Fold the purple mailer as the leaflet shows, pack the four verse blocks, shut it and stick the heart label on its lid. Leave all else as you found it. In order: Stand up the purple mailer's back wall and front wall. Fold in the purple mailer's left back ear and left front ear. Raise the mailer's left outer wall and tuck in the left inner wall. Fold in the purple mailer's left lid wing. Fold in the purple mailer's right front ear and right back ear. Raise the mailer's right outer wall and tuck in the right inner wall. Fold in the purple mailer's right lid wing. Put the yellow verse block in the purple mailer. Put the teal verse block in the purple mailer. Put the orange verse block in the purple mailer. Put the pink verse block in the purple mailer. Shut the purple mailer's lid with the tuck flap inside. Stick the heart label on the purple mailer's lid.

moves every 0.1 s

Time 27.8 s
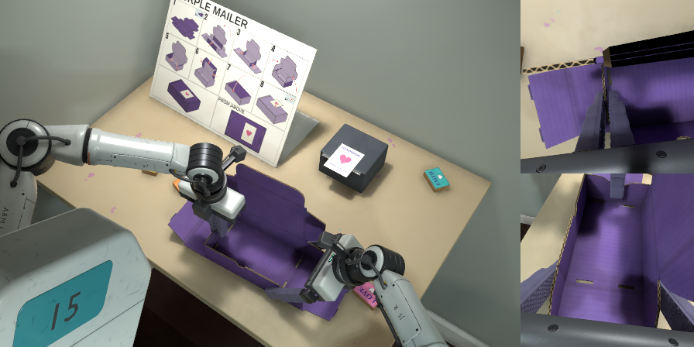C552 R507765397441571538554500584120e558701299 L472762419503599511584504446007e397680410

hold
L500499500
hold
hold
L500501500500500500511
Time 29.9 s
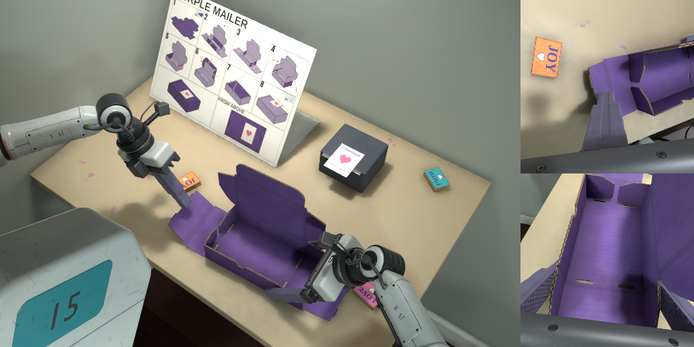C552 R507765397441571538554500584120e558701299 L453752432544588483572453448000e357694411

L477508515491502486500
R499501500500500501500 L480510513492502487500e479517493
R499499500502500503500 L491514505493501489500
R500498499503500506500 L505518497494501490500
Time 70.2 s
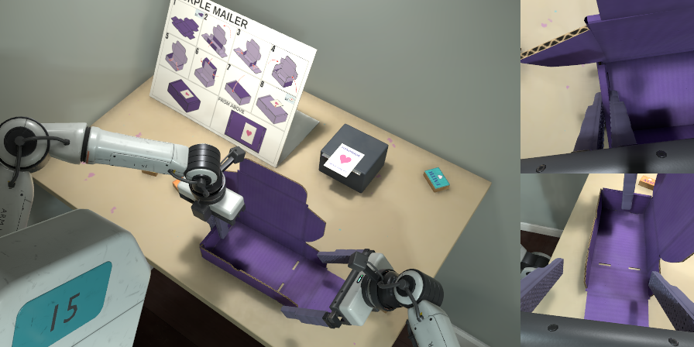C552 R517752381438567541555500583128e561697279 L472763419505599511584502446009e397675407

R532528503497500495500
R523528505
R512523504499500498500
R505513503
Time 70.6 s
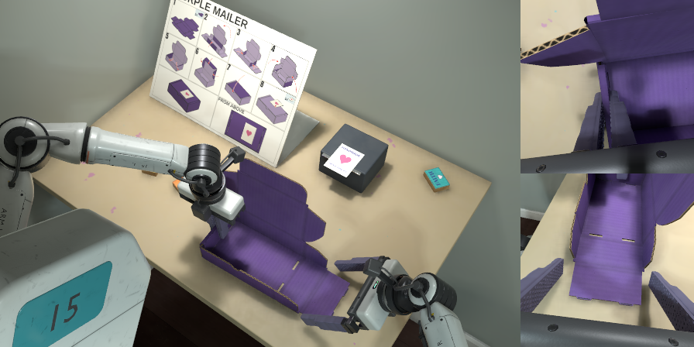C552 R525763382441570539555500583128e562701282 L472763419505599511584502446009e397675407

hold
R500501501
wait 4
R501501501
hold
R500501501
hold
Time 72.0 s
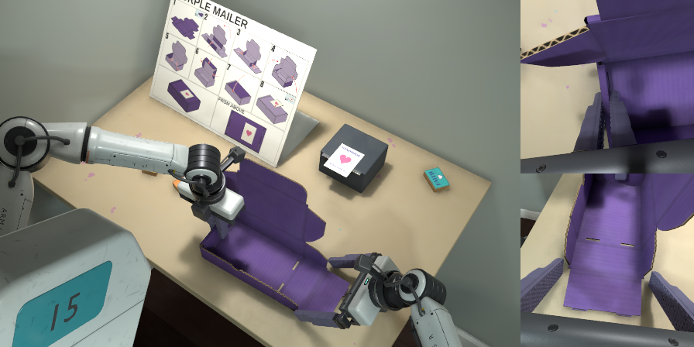C552 R520764386441571539555500583128e561701285 L472763419505599511584502446009e397674407

R470504521
R469503521
R471502519
R478502514
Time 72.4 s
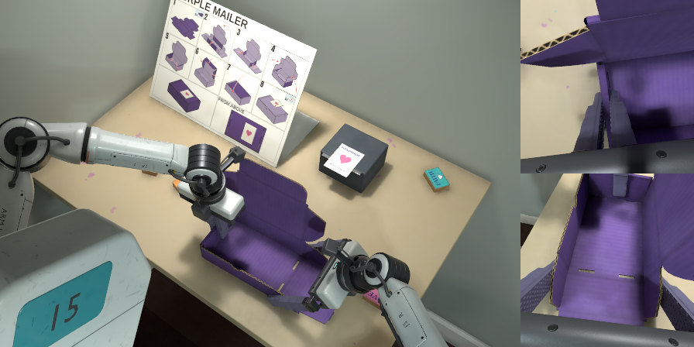C552 R507765395441571539555500583128e559699295 L472763419504599511584502446009e397675407

R490501507
hold
hold
R501500500500500500487
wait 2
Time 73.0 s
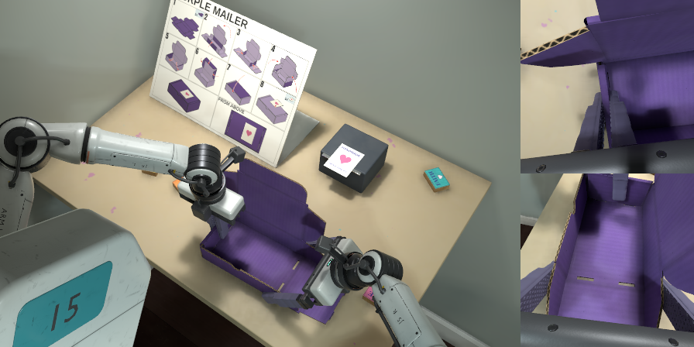C552 R506765396441571539555499583128e558699297 L472763419504599511584502446009e397675407

hold
hold
R500501500
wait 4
L499505500500499501509
hold
hold
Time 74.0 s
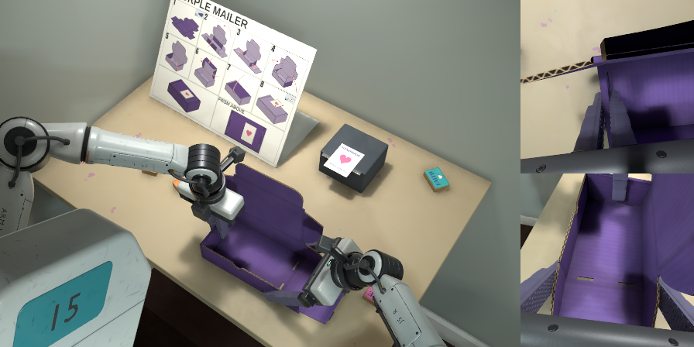C552 R506765396441571540555499583120e558699297 L472763419505599510584502446009e397675407

hold
hold
hold
L499505500
L499508500
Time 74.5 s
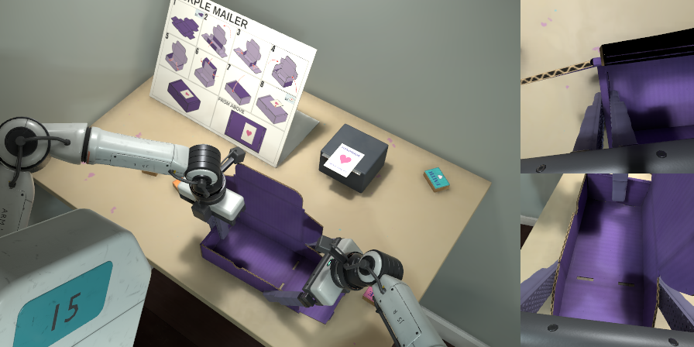C552 R506765396441571540555499583120e558699297 L472763419504599511584502446010e397675407

L499510500499500500500
L499512500
L499512500
L500511500
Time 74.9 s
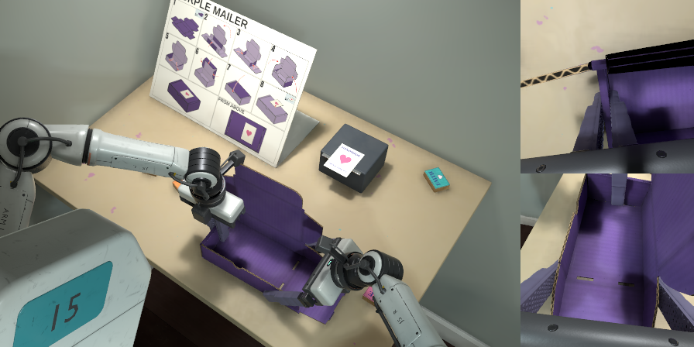C552 R506765396441571540555499583120e558699297 L472766419505599510584501445010e397676407

L500509500
hold
hold
L499507500500499500510
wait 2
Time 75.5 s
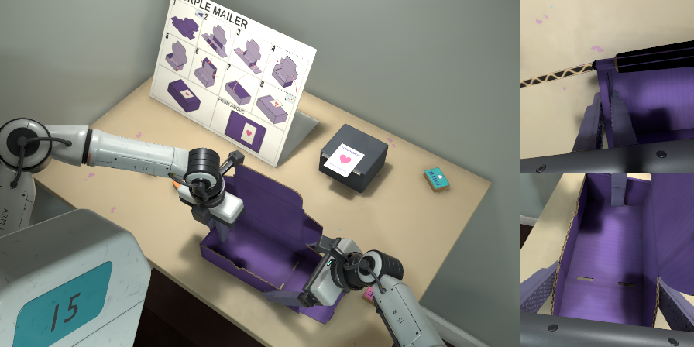C552 R506765395441571540555499583120e558699297 L471766420505599510584501446019e397676408

hold
L502497498499501500500
L500480496499502499500
L499473497
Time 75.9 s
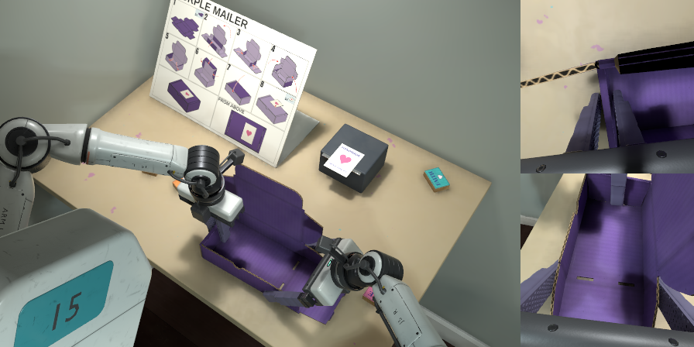C552 R506765395441571540555499583120e558699297 L472763419505599509583500445019e396675407

L499483498
hold
hold
hold
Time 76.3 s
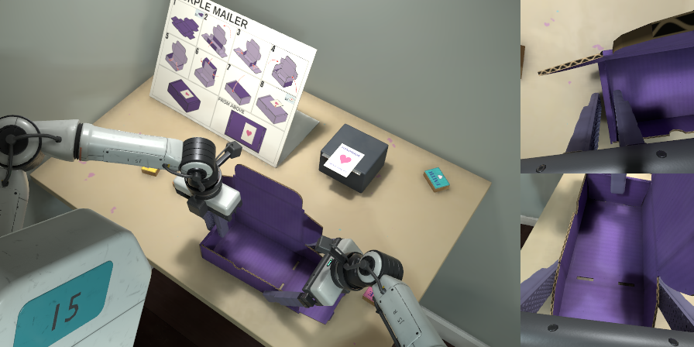C552 R506765395441571539555499583120e558699297 L471759418506599509583500445019e395674407

L499485497e498491496
L498472495499500501480e497487493
L501480498495500503500e507496497
L505497502491500506500
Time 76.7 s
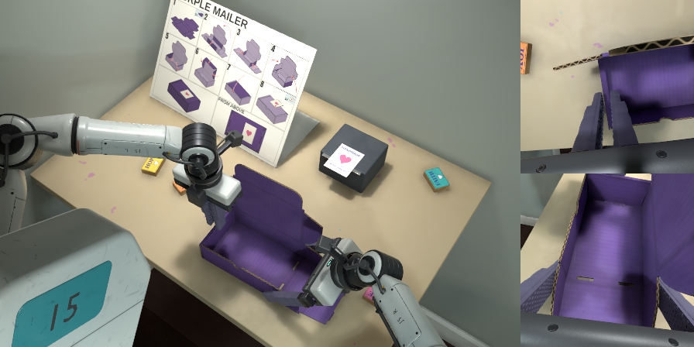C552 R506765395441571539555499583120e558699297 L471751417503600504583500445001e395671405

L505506503
L502509501498500501500
L500510500
L500511500
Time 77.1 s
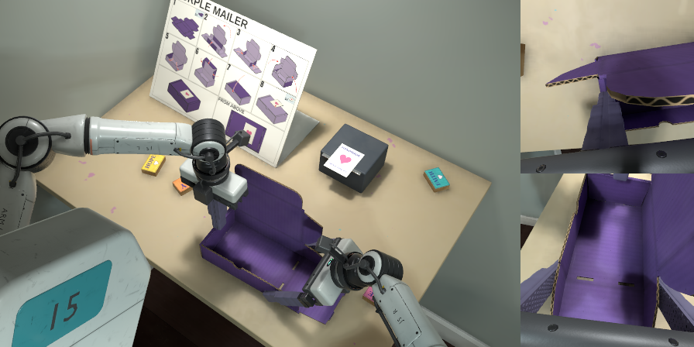C552 R506765395441571539555499583120e558699297 L473753418501600500583500445000e399674406

L499514501
L499516501
L499516501
hold
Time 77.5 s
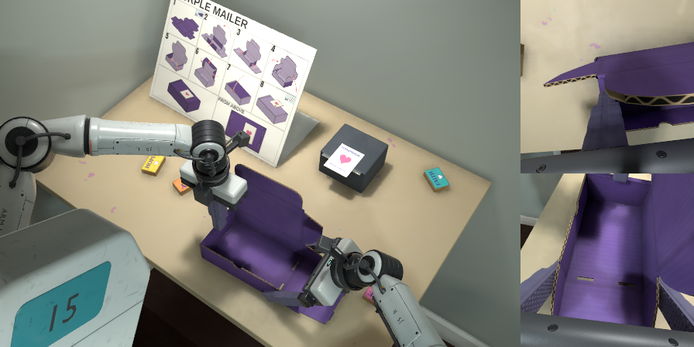C552 R506765395441571539555499583120e558699298 L473754418501600500583499445000e399674406

hold
L499504501
L498494502498498500510
L496489504494487496508
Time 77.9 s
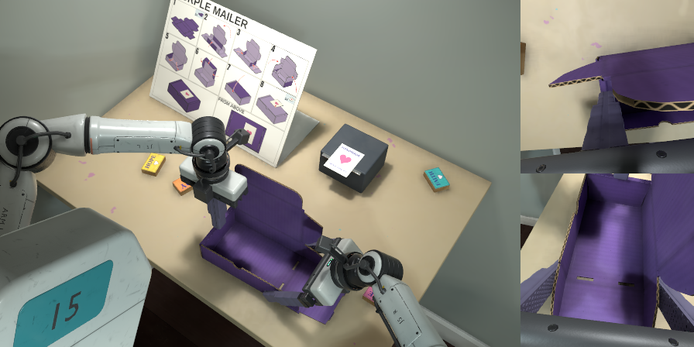C552 R506765395441571540555499583120e558699297 L472752418501600498585498448000e399674406

L493488506489475492512e474502505
L491491508485470490500e468505507
L492491509485469490511
L493491510485469490500
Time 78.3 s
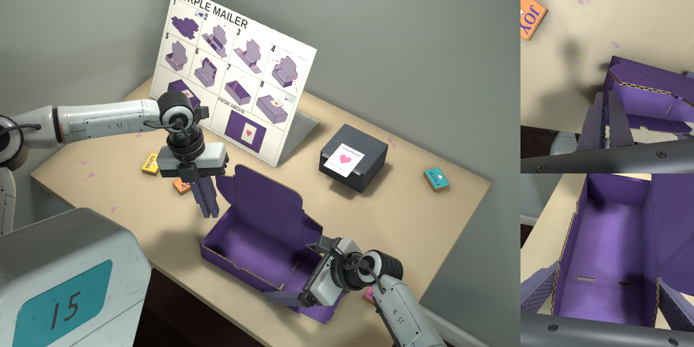C552 R506765395441571539555499583120e558699297 L469748422521596482597478493009e386676409

L493493510484470491519
L494495512482471493500
L496497515479473494506e482514504
L498499518477474495500
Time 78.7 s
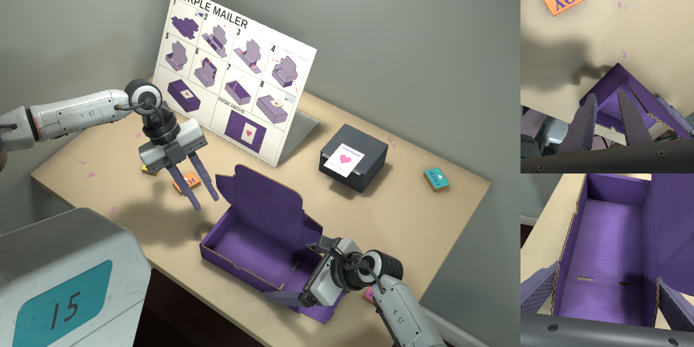C552 R506765395441571539555499583120e558699297 L466745428542585468587474542031e374682411

L499500519476475497509
L500500520476476497500
L502500522477477497500
L508500524481481498500
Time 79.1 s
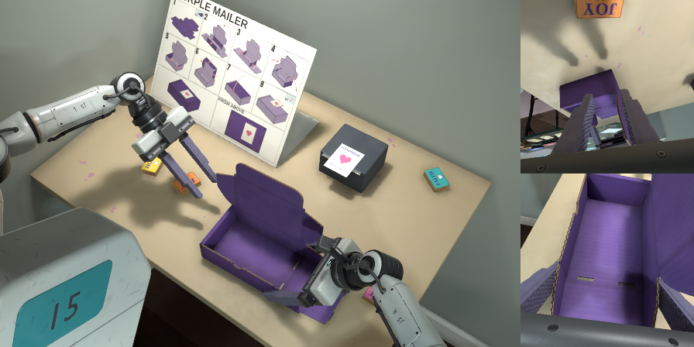C552 R506765396442571540556499583120e558699297 L466745437558569458564493576040e372691414

L517500524486486498500
L527500516492492499500
L531501506
L518500492500499500500
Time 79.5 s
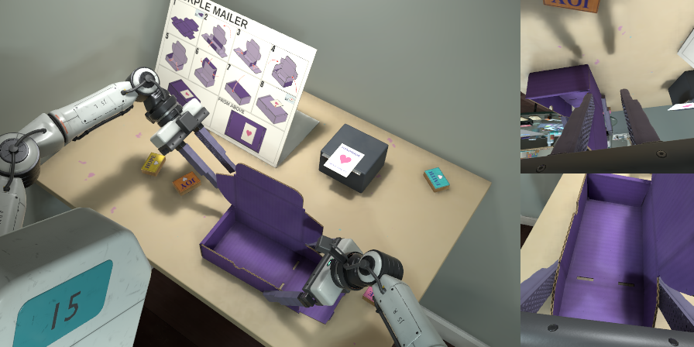C552 R506765396441571540555499583120e558699297 L478745442563564457556501583040e384696416

L500500482e482491497
L495500479e477489496
L501500478
R500501501499501500500 L506500479
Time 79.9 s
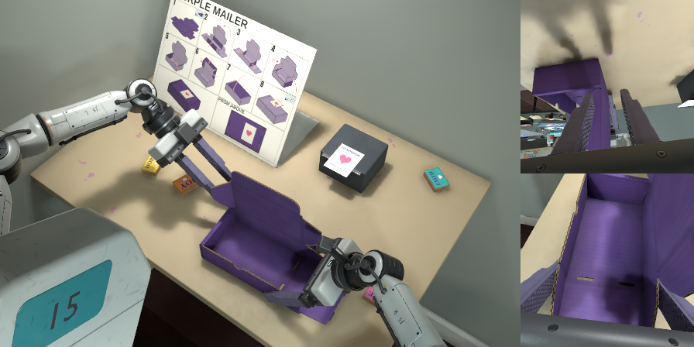C552 R506765395441571539555499584120e558699297 L477745434564564458555500583040e376693415

L508501481
L511501484
L514501486
L517500490
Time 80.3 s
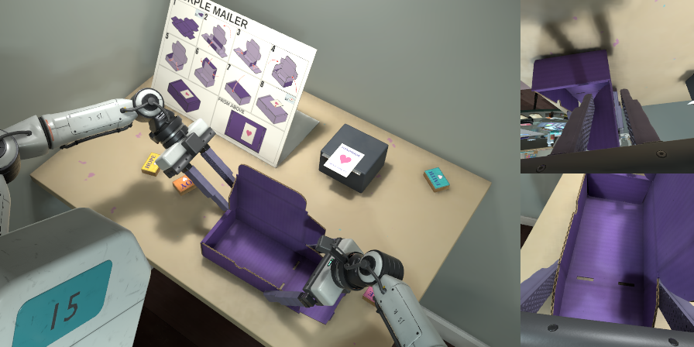C552 R506765396442571540556500583120e558699297 L482745427564564457556500583040e376691415

L517500494
L512500498
L506500500500500500460
hold
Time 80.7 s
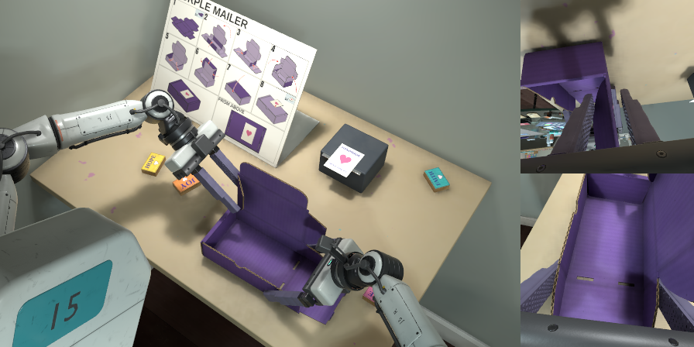C552 R506765396442571540556500583120e558699297 L486745426563565457556500583040e380691415

hold
L501500500
hold
hold
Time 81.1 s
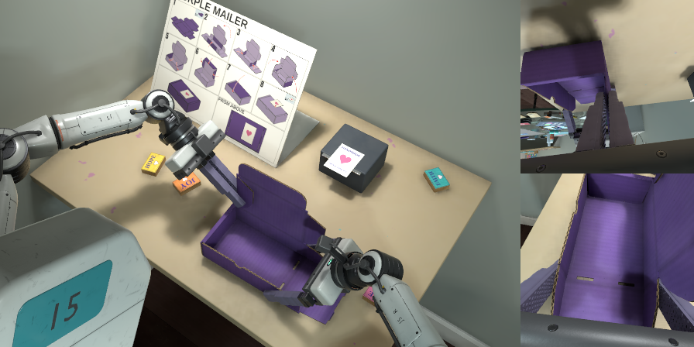C552 R506765396442571539556500583120e558698297 L486745426563564457556500583005e380691415

hold
hold
L501501501500499499535
hold
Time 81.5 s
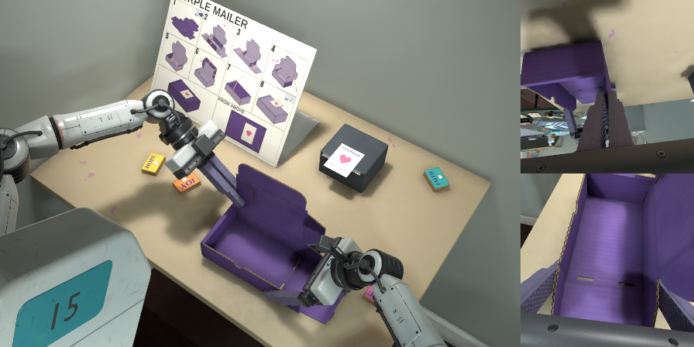C552 R506765396442571539556500583120e558698297 L486745426563564456557500582005e381692415

hold
hold
hold
L500500500500499500500
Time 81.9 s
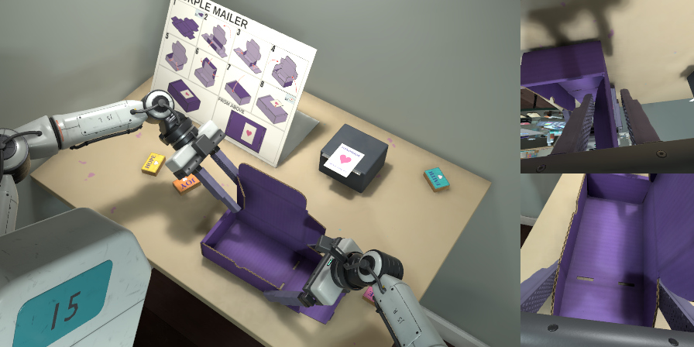C552 R506765396442571540556499583120e558699297 L486745426564564457556500583040e380692415

hold
hold
hold
L495500502
L490500504
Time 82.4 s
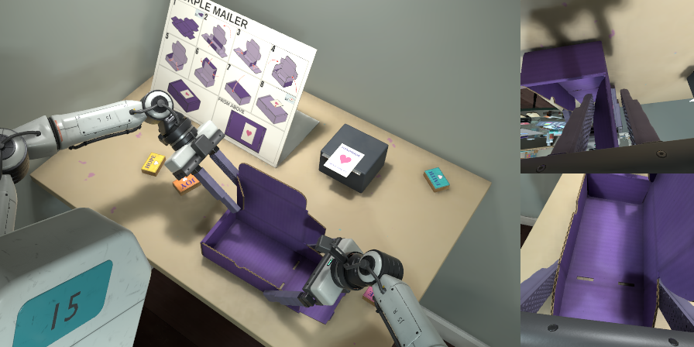C552 R506765396442571540556499583120e558699297 L485745426564564457556500583040e379692415

L482500508
L476501512500500500540e485499498
L471501512
L469501510500500501540
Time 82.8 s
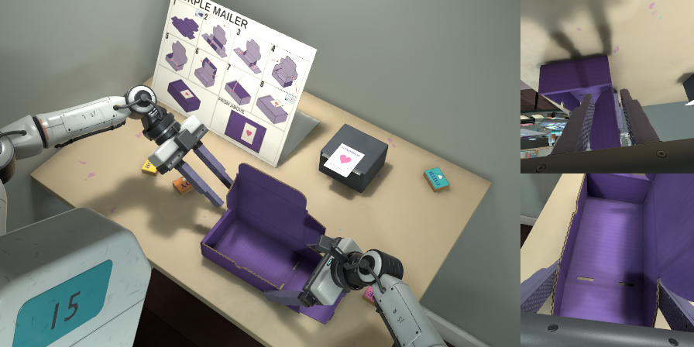C552 R506765396442571539556499583120e558698297 L475745431564564457555500583040e373692414

L471506500501498503540
L477511489503495504540
L483516483503493504540
L487521483502492504540e472506492
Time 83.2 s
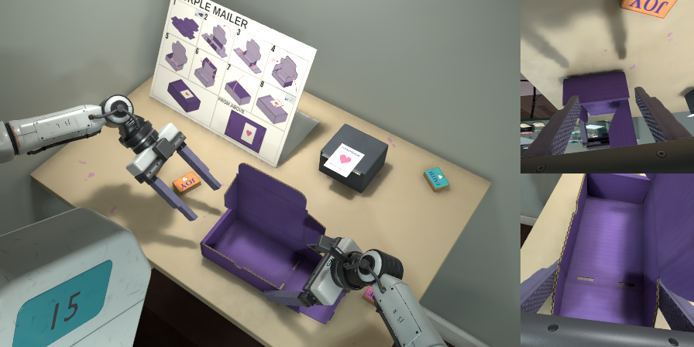C552 R506765396442571539556499583120e558699297 L465750428564568464550500587092e360691411

L493527482501491503536e476513494
L500530481500491502500e484511496
L511524483500494501500e499506501
L519516487
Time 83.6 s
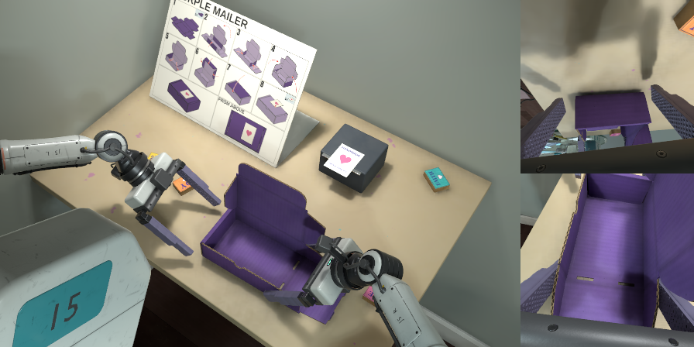C552 R506765396442571539555499583120e558699297 L465761420565571473539500592128e354696410

L517509496500501500500
L512505503500503500500
L511503502500509500500
L512502496500514500500
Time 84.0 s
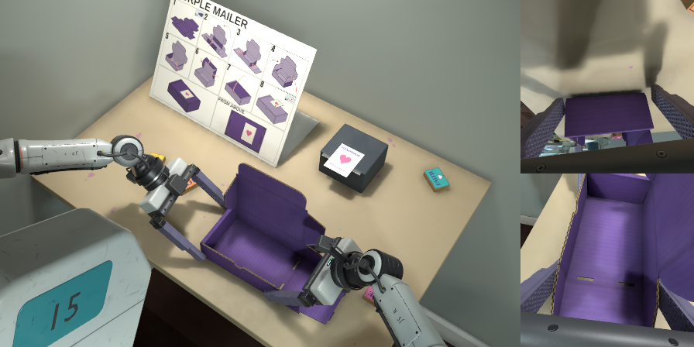C552 R506765396442571539555499583120e558699297 L471764419563571469544500590128e361697413

L510501494500512500500
L506500495500507500490
L502501497
L501501499500501500500
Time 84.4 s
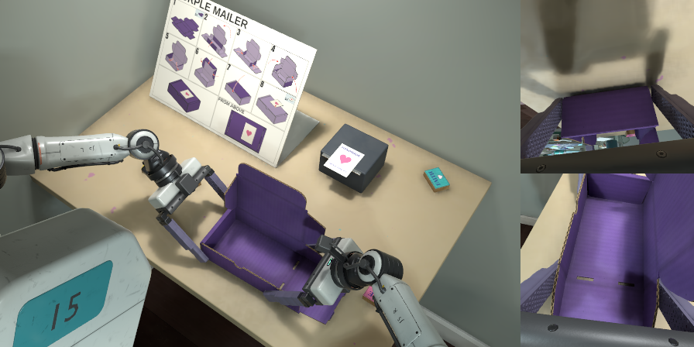C552 R506765396442571539555499583120e558699297 L474765417559571461555500583122e367698415

hold
L500500500
hold
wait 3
R500501500500500501510
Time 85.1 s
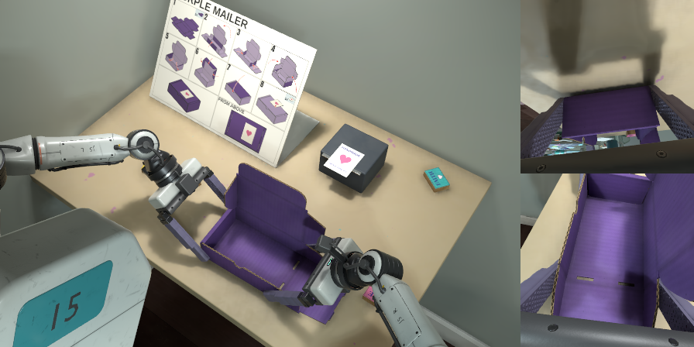C552 R506765396442571540556499583120e558699297 L474765417559571461555500583120e367698415

hold
hold
hold
hold
hold
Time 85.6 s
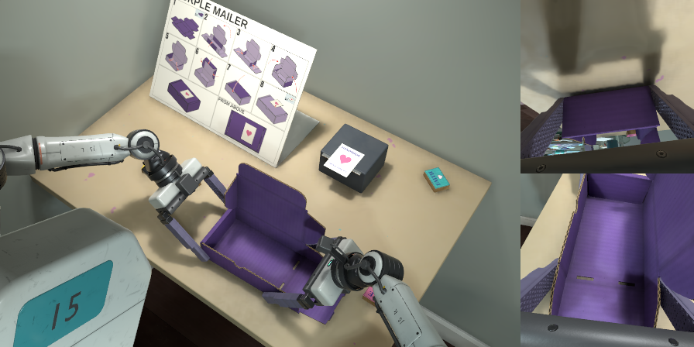C552 R506765396441571540556500583128e558699297 L474765417559571461556500583120e367698415

R505498496
R515496490501500502500
R524493485503500504500
R528494481504500506500
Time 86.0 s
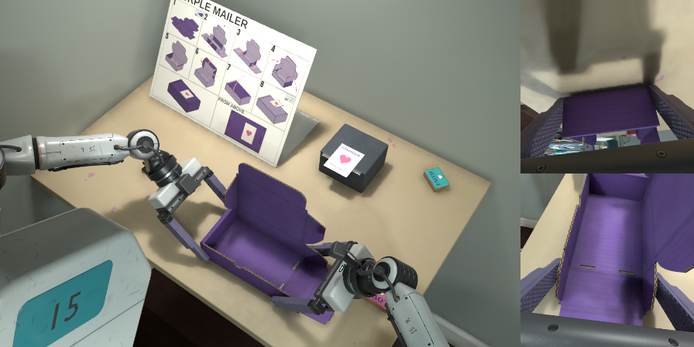C552 R512764392439568541556500583128e560701291 L474765417559571461556500583120e367698415

R522496485503500505468e505507478
hold
R500499500500499500460
R498500502500499500460
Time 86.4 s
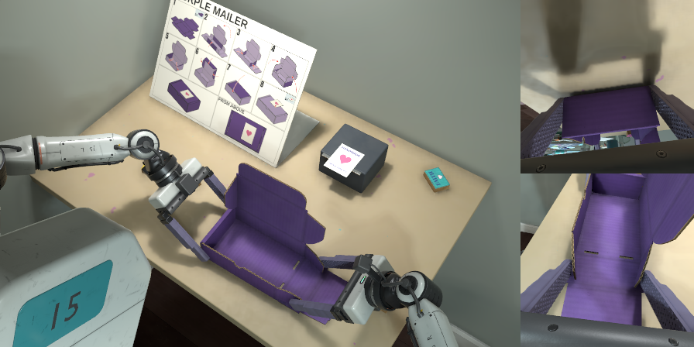C552 R518762388436564542555500583092e561703286 L474765417559571461556500583120e367698415

R498500502500500500490
R498500502500501500490
R496500503500500500490
R494500503500500500490
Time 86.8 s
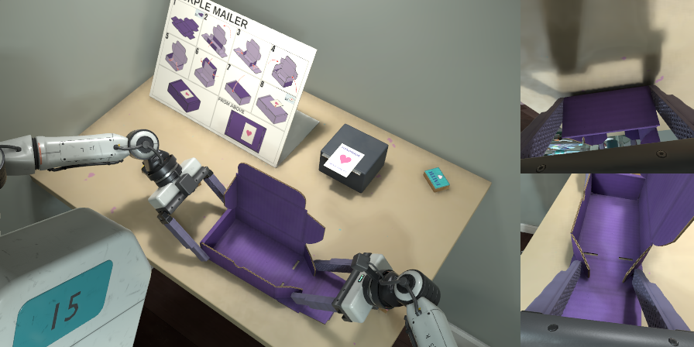C552 R517762389436564543555500583082e561703287 L474765417559571461555500583120e367698415

R492500505500500500490
R488500508500500500490
R484500510500500500490
R482500511500500500478
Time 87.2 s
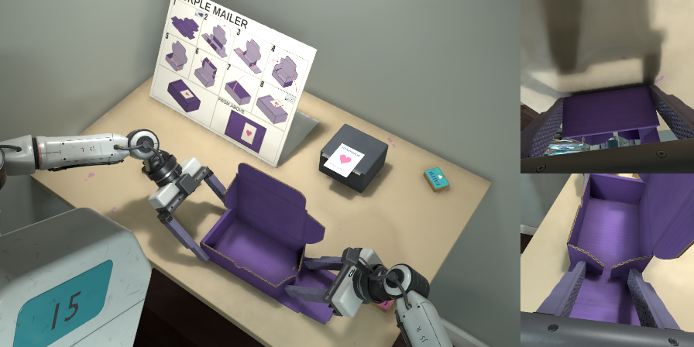C552 R512762392436564543556500583056e561703290 L474765417559571461556500583120e367698415

R481500512
R482500512
R485500509500500500512
R491500506
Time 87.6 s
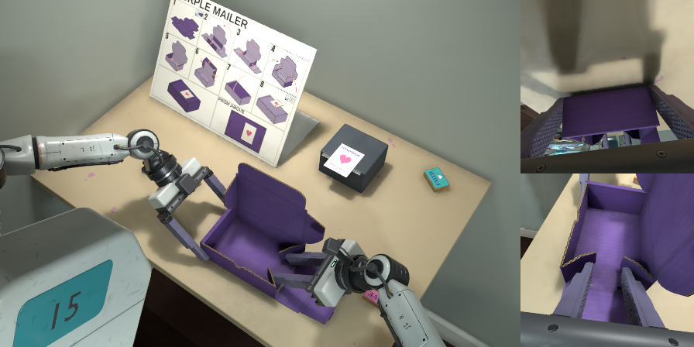C552 R505762396436565542556500583042e559702296 L474765417559571461556500583120e367698415

R495500504500500500526
hold
hold
hold
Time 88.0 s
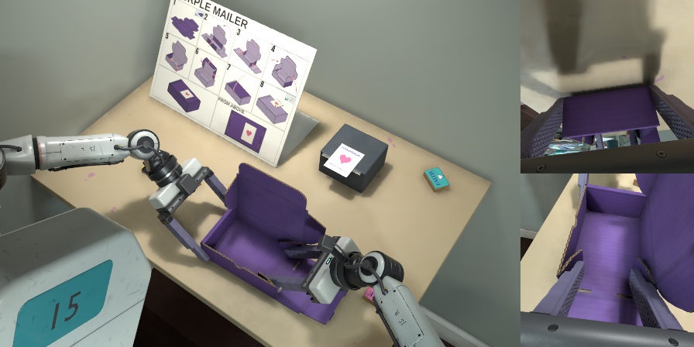C552 R503762397436565542555500583068e559702297 L474765417559571461556500583120e368698415

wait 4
R500500500
hold
hold
R500500499
hold
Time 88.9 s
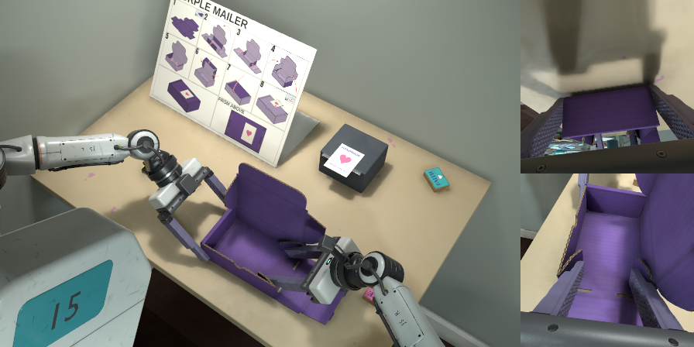C552 R503762397436564542556500583068e559702297 L474765417559571461556500583120e367698415

hold
hold
R503500498500500500490 L500500500500500500495
R506500496500500500490
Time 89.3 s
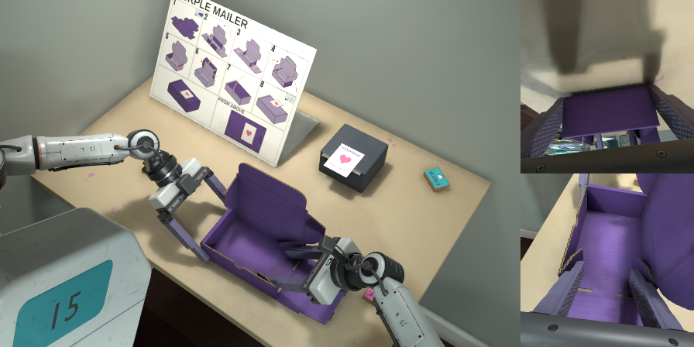C552 R504762397436565542556500583068e559702296 L474765417559571461556500583120e367698415

R510500493500500500462
R516499490500500500460
R526498482501499499468e505501479
R535496476502497498483e505499475
